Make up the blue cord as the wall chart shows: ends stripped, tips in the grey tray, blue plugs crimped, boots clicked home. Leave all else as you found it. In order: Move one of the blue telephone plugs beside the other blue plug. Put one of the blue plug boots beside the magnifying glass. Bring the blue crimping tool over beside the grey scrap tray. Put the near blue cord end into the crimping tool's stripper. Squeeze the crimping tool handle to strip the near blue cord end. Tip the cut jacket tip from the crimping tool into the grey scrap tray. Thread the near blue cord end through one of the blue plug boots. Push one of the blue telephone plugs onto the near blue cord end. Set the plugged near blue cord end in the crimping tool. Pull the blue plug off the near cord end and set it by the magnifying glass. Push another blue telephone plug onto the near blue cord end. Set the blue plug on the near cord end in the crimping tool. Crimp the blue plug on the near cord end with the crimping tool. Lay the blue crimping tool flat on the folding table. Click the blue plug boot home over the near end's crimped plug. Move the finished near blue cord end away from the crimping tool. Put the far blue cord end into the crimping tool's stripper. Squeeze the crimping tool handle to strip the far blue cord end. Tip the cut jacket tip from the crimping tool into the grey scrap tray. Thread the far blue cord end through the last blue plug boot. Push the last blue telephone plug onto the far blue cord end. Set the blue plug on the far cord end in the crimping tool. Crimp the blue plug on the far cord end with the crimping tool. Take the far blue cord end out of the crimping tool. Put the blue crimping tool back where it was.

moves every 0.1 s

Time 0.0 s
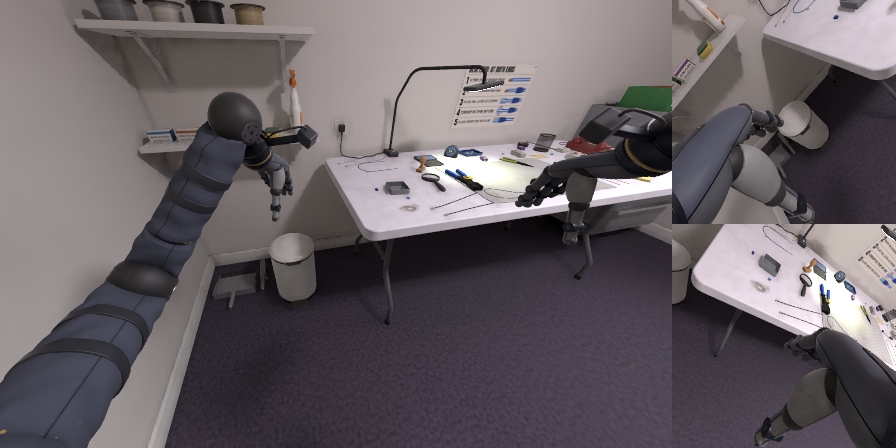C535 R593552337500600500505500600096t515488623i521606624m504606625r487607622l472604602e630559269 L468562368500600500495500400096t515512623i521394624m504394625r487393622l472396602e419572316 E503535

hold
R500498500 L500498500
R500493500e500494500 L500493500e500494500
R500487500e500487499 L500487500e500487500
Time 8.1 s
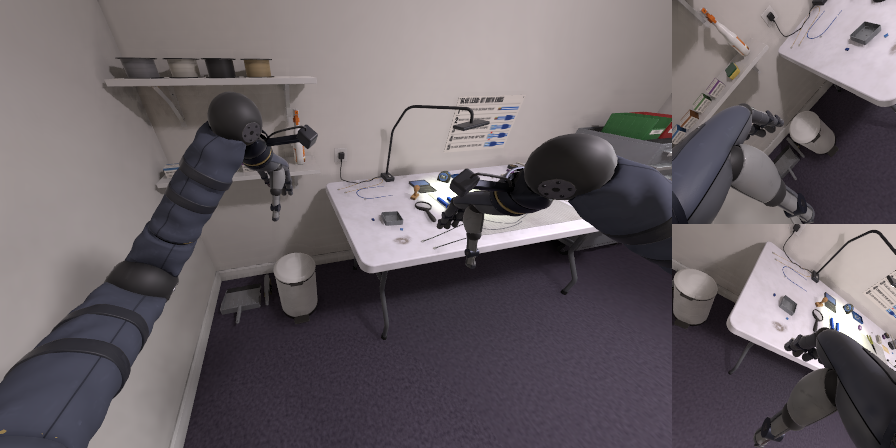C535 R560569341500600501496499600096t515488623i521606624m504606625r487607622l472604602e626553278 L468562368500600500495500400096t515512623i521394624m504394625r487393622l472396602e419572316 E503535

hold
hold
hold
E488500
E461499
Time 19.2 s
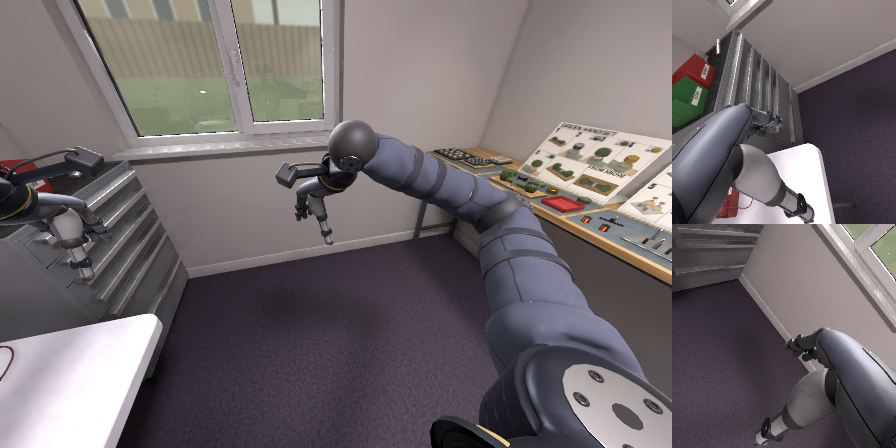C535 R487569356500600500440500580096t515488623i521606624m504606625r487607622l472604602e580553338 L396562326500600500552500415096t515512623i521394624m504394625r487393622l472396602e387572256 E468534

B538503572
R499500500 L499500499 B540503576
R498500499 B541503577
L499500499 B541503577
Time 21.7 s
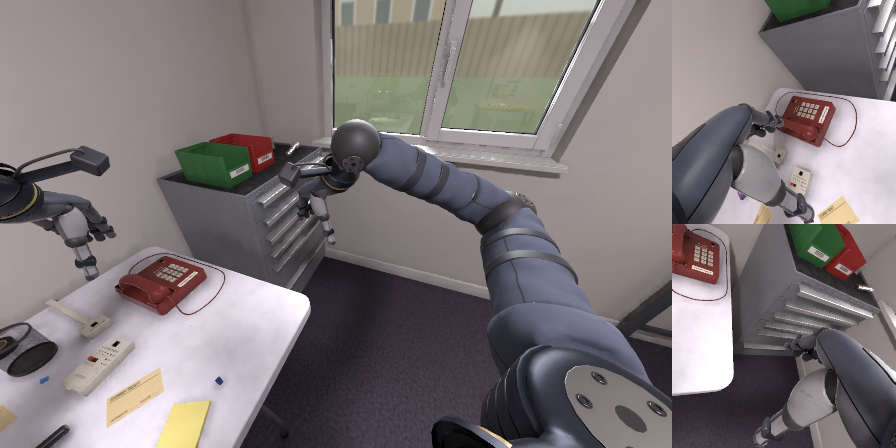C535 R490569356500600500441500581096t515488623i521606624m504606625r487607622l472604602e578553340 L398562328500600500551500414096t515512623i521394624m504394625r487393622l472396602e386572257 E469534

E582505
E610507
E624507
E621507
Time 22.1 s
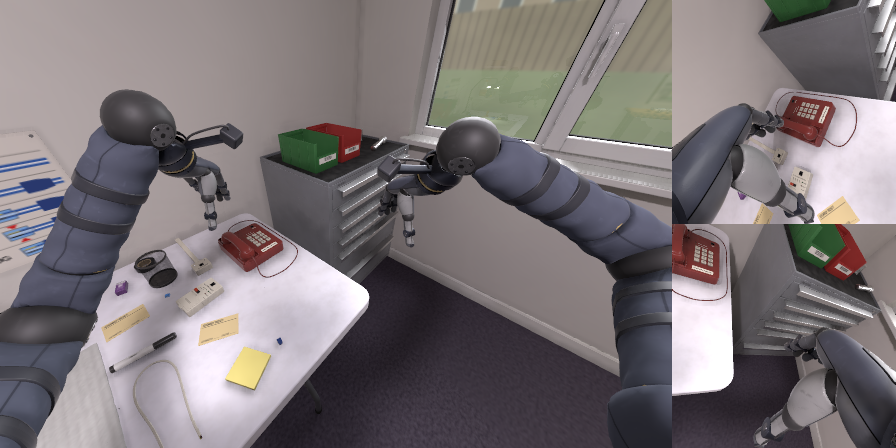C536 R541569350500600500479500598096t515488623i521606624m504606625r487607622l472604602e615553300 L445562361500600500512500401096t515512623i521394624m504394625r487393622l472396602e406571301 E493536

E601506
E568504
hold
hold
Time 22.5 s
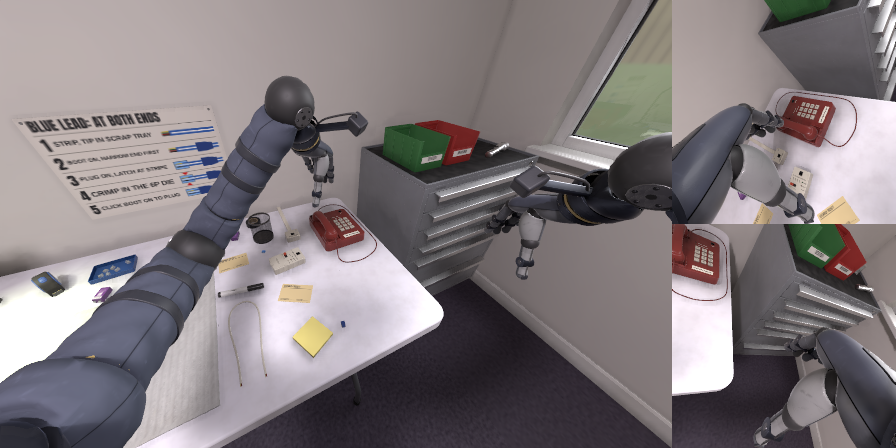C537 R579568328500600500514500599096t515488623i521606624m504606625r487607622l472604602e632553255 L494561372500600500477500403096t515512623i521394624m504394625r487393622l472396602e436571330 E513537

hold
hold
hold
hold
R484511501500496500500 L484512504500499500500e475501496
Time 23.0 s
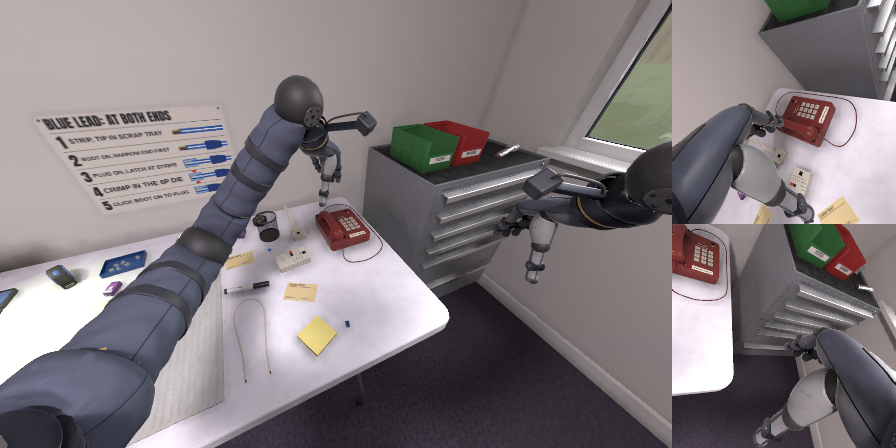C537 R580569327500600500515500599096t515488623i521606624m504606625r487607622l472604602e632553253 L496562372500600500475500403096t515512623i521394624m504394625r487393622l472396602e437571331 E514537

R467522501500493500500 L468523509500498500500e451500491
R459527502500492500500 L459529512500498500500e444500486
R459526503500491500500 L459529511500498499500e452505483
R461526501500491500500 L462528510500498499500
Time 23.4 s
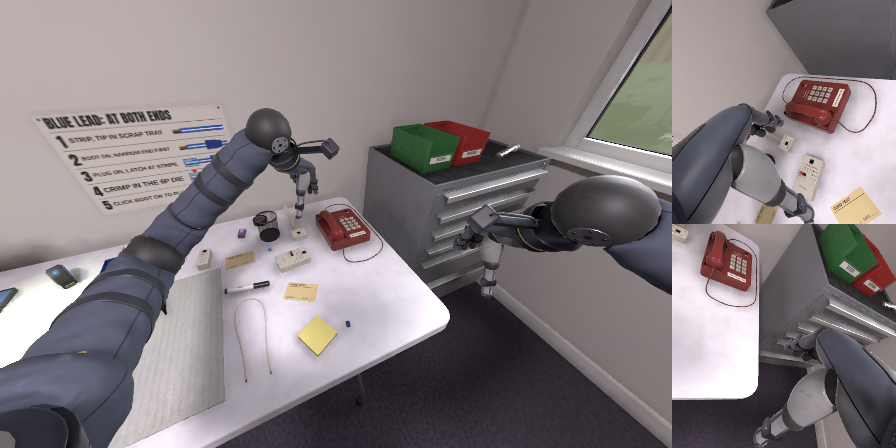C537 R564580328500600499502501600096t515488623i521606624m504606625r487607622l472604602e629557261 L479574377500600500478500402096t515512623i521394624m504394625r487393622l472396602e417572325 E514537

R463526501500491500500 L464527510500498500500
R463527501500492500500 L463527510500497500500
R461526502500492500500 L462528510500497500500
R460525502501491501500 L462528510500498500500
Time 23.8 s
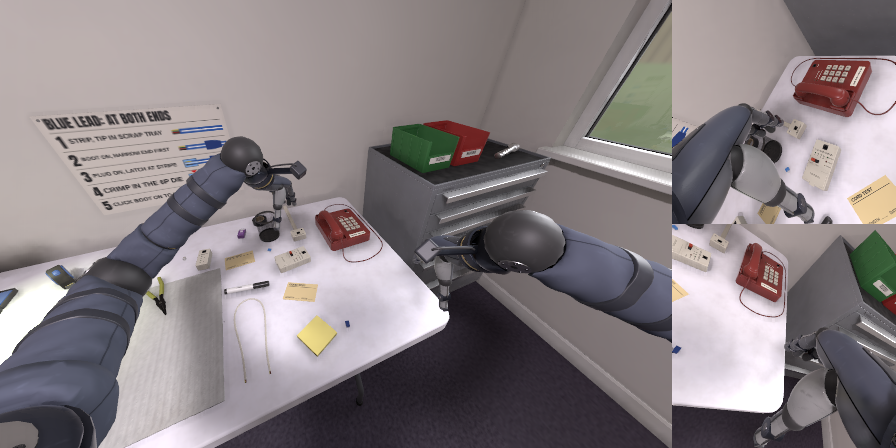C537 R546592329500600500489501599096t515488623i521606624m504606625r487607622l472604602e622563271 L463586382500600500482500402096t515512623i521394624m504394625r487393622l472396602e403578317 E514537

R462526501501491501500 L462528511500498500500
R463527501500491500500e480514520 L463528511500498500500
R464527502500492500500e479513519 L463528510500497500500e482509480
R466528502500493500500e480516516 L462528510
